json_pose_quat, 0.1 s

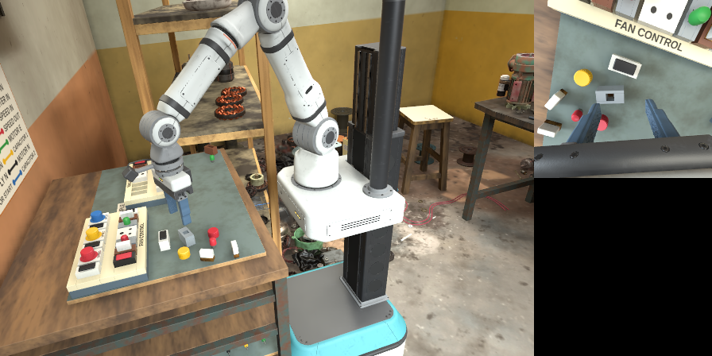R 507 181 86, 0 -1 -100, 38 -92 1, 60. Base. Camera 485 962 566, -23 -85 -47, -95 30 -7
{"arm": {"position": [0.507, 0.181, 0.086], "rotation": [0.005, 0.981, 0.196, -0.002], "gripper": 0.060}, "base": [0.000, 0.000, 0.000]}

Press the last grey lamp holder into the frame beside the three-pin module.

{"arm": {"position": [0.502, 0.199, 0.083], "rotation": [0.002, 0.986, 0.168, -0.003]}}
